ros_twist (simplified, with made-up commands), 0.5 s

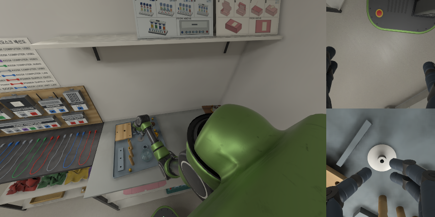R 625 -336 827, 0 0 -100, -97 -26 0, 27, tips 0 -22 145, 12 21 147, -12 21 146. L 74 221 742, 12 0 -99, -99 0 -12, 126, tips 0 75 145, 12 -74 147, -12 -74 147. Base. Head -47 41. Camera 89 -62 1616, 52 -55 -65, -73 -68 0

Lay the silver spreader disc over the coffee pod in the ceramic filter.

right_twist: {linear: {x: 0.001, y: 0.001, z: -0.047}, angular: {x: 0.00, y: 0.00, z: 0.00}}
right_gripper: {position: 0.027}
right_thumb: {thumb_x: 0.000, thumb_y: 0.000, thumb_z: 0.000}
right_index: {index_x: 0.000, index_y: 0.000, index_z: 0.000}
right_middle: {middle_x: 0.000, middle_y: 0.000, middle_z: 0.000}
left_twist: {linear: {x: 0.000, y: 0.000, z: 0.000}, angular: {x: 0.00, y: 0.00, z: 0.00}}
left_gripper: {position: 0.126}
left_thumb: {thumb_x: 0.000, thumb_y: 0.000, thumb_z: 0.000}
left_index: {index_x: 0.000, index_y: 0.000, index_z: 0.000}
left_middle: {middle_x: 0.000, middle_y: 0.000, middle_z: 0.000}
cmd_vel: {linear: {x: 0.000, y: 0.000}, angular: {z: 0.000}}
head: {pan: 0.00, tilt: 0.00}
